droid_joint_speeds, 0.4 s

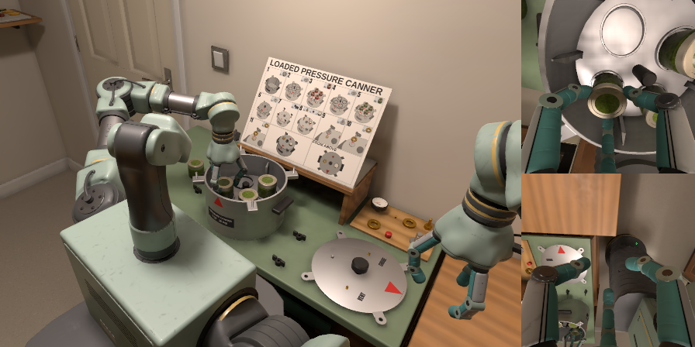R joints 157 65 -114 115 -109 148 14, 294 -353 328, 0 0 -100, -93 36 0, 59, tips 0 -38 146, 32 19 146, -32 19 146. L joints 117 56 -109 118 -108 104 -13, 418 279 129, 0 0 -100, 78 -63 0, 50, tips 0 32 146, 29 -18 146, -29 -17 146. Torso joints 316. Base. Camera -167 -366 771, 62 53 -57, 67 -74 4

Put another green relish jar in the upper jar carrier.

[0.00, 0.00, 0.00, 0.00, 0.00, 0.00, 0.00, 0.58, 0.000, 0.000, 0.000, 0.000, 0.000, 0.000, 0.000, 0.000, 0.000, 0.03, -0.01, 0.01, -0.03, 0.02, 0.03, -0.03, 0.60, 0.000, 0.069, 0.027, 0.079, -0.049, 0.041, -0.078, -0.050, 0.041, 0.000, 0.000, 0.000, 0.000]
